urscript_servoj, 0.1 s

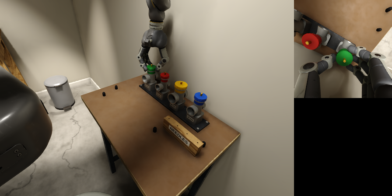R joints 8 56 25 80 -41 61 -94, 691 88 137, -4 2 -100, -17 98 2, 43, tips 0 -30 175, 30 22 176, 0 36 178, -30 22 176. Torso joints 887. Camera 118 -279 458, 65 45 -61, 58 -81 3
servoj([0.1453, 0.9740, 0.4326, 1.3943, -0.7139, 1.0617, -1.6327])
rq_move(183)
set_thumb([0.000, -0.030, 0.175])
set_index([0.030, 0.022, 0.176])
set_middle([0.000, 0.036, 0.178])
set_ring([-0.030, 0.022, 0.176])
set_torso([0.887])

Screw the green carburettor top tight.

servoj([0.1046, 0.9447, 0.3538, 1.4191, -0.5985, 1.0098, -1.2097])
rq_move(207)
set_thumb([0.000, -0.028, 0.175])
set_index([0.030, 0.028, 0.178])
set_middle([0.000, 0.028, 0.177])
set_ring([-0.030, 0.028, 0.178])
